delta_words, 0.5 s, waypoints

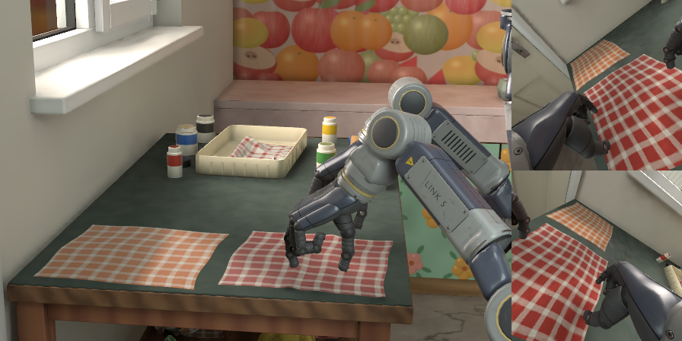R 137 458 1372, -2 99 -12, -97 1 22, 38, tips 15 11 124, 15 83 125, 6 43 74, -10 40 66, -22 39 60. L 94 458 1180, 4 99 12, 98 -1 -22, 38, tips 15 -10 124, 15 -83 125, 6 -43 74, -10 -41 66, -22 -40 59. Base. Camera 1278, 0 26 97, 100 0 0

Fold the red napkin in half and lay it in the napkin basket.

R left 24 down 15 away 5 tipaway 0t500500500i500500500m500500500r500500500l500500500 L left 24 down 15 away 6 tipaway 0 close 1t500500500i500500500m500500500r500500500l500500499 B500500500
